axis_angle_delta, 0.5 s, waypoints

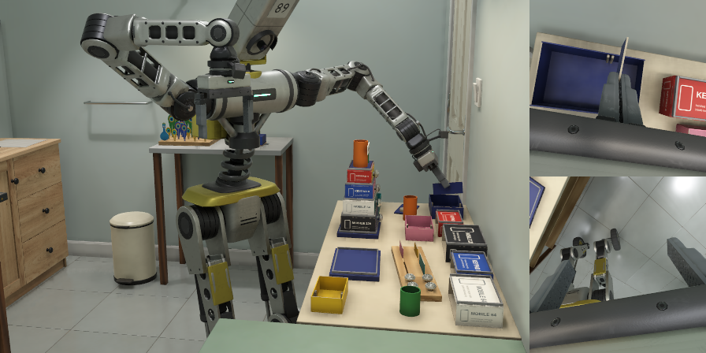R 362 -293 375, 0 0 -100, 0 -100 0, 110. L 325 579 107, 47 35 -81, 60 -80 0, 1. Base. Camera 1486 -1078 577, -76 61 -22, 62 78 -2

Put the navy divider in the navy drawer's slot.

right position: 0.0 0.0 0.0
left position: -0.6 0.9 -1.6; rotation: 0.00 0.00 1.00 2.5; gripper: 0.0
base: 0.0 0.0 0.0
